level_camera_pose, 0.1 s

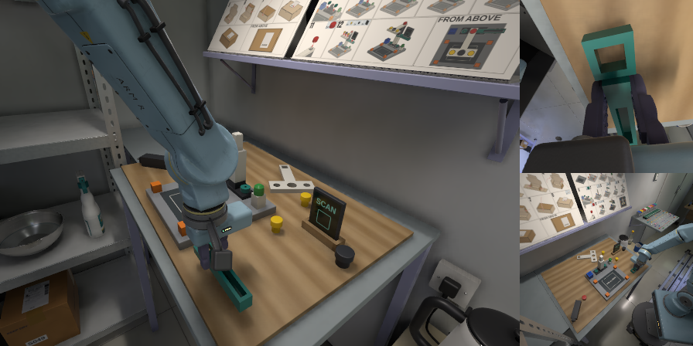R -74 335 331, 0 100 0, 81 0 59, 21. Camera 392, 2 44 90, 100 -5 0
R482584333500600500581500559021

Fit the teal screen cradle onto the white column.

R483574341500600500581500559000
